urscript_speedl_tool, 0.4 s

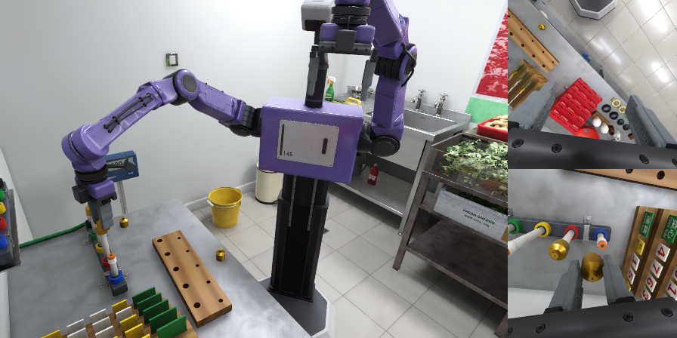R -367 477 632, 0 100 1, 81 1 -59, 29. L 176 123 622, 0 100 0, 96 0 -28, 94. Base. Camera 704, 2 44 90, 100 -4 0

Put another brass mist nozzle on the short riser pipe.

speedl(in_tool([-0.008, 0.024, 0.054, 0.00, 0.00, -0.13]), a=5) # right
rq_move(189) # right
speedl(in_tool([0.000, 0.000, 0.000, 0.00, 0.00, 0.00]), a=5) # left
rq_move(0) # left
set_base([0.000, 0.000, 0.000])
